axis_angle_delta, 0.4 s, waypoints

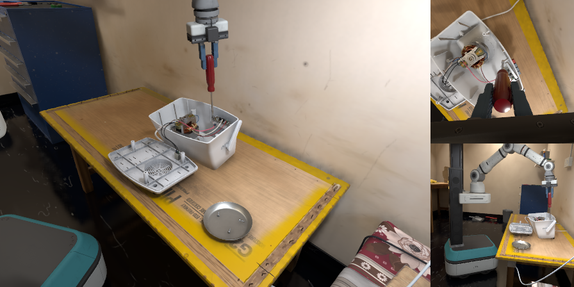R 513 -515 326, 13 -5 -99, 58 -80 12, 25. Base. Camera -262 -711 528, 83 18 -52, 23 -97 4

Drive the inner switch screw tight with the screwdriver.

position: -0.4 0.2 0.0; rotation: -0.11 0.07 0.99 53.7; gripper: 0.0
base: 0.0 0.0 0.0
